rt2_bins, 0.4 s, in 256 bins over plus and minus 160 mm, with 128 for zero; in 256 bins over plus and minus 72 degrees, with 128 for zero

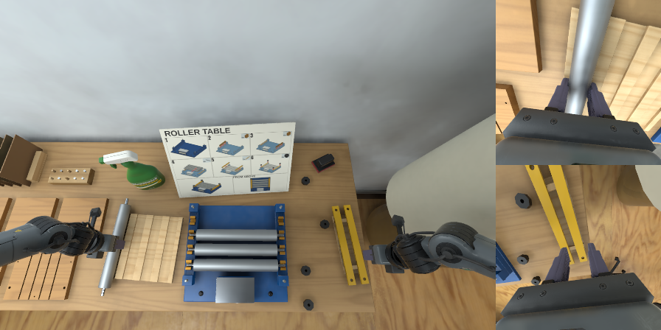R 229 -390 118, 0 0 -100, 0 -100 0, 36. L 265 462 32, 0 0 -100, -8 -100 0, 37. Base. Head 0 69. Camera 216 0 916, 36 0 -93, 0 -100 0

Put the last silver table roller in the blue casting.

0 128 128 128 128 128 128 156 128 128 135 128 128 128 185 128 128 128 128 128
